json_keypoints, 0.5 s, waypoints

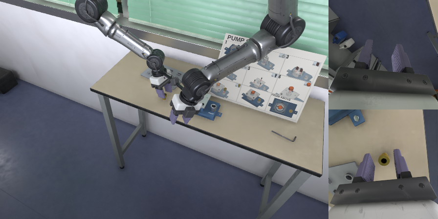R 6 -80 47, -1 29 -96, 100 4 0, 42. L 163 128 149, 20 -18 -96, -81 53 -27, 42. Base. Camera 624 460 798, -51 -45 -73, -66 75 0
{"right": {"points": [7.7, -115.7, 162.1, -24.9, -81.6, 47.5, 37.3, -79.1, 47.4]}, "left": {"points": [138.5, 149.7, 264.6, 137.6, 144.0, 140.7, 187.9, 111.1, 157.6]}, "base": [0.0, 0.0, 0.000]}

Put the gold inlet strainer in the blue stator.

{"right": {"points": [7.5, -115.7, 152.3, -5.2, -80.8, 37.7, 16.9, -80.0, 37.6]}, "left": {"points": [137.7, 149.3, 264.4, 136.8, 143.5, 140.5, 187.2, 110.7, 157.5]}, "base": [0.1, 0.0, 0.001]}
